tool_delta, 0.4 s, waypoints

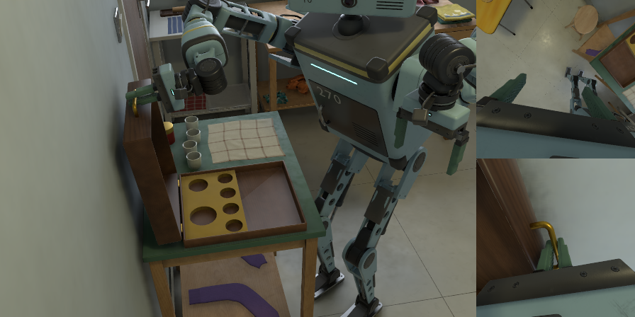R -301 594 1056, -98 19 -12, -18 -98 -2, 10. L 341 594 772, 0 100 0, -63 0 78, 110. Base. Camera 998, -3 60 80, 100 6 0

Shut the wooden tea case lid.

R499488415520500498491 L500500500 B500500500
